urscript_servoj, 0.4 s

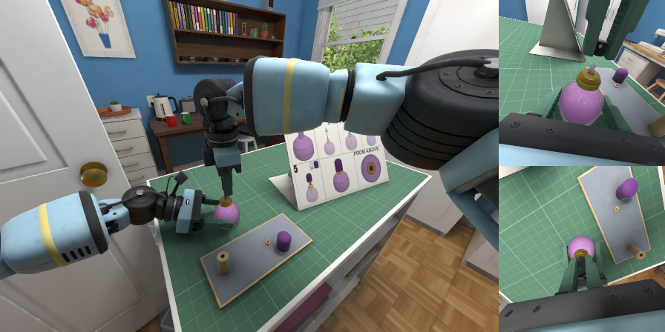R joints 153 7 -110 69 -58 87 138, 580 -22 118, 0 0 -100, -99 -14 0, 14. L joints 118 33 -94 87 -24 36 -79, 581 -17 33, 0 -95 -30, -100 0 1, 70. Torso joints 267. Base. Camera 245 -16 372, 85 -16 -50, -18 -98 0
servoj([2.6787, 0.1164, -1.9179, 1.1969, -1.0184, 1.5131, 2.4067]) # right
rq_move(223) # right
servoj([2.0633, 0.5810, -1.6394, 1.5162, -0.4256, 0.6266, -1.3839]) # left
rq_move(92) # left
set_torso([0.267])
set_base([0.000, 0.000, 0.0000])

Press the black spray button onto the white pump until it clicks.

servoj([2.6702, 0.0920, -1.9157, 1.1644, -1.0208, 1.5134, 2.4025]) # right
rq_move(255) # right
servoj([2.0631, 0.5793, -1.6425, 1.5145, -0.4259, 0.6286, -1.3813]) # left
rq_move(115) # left
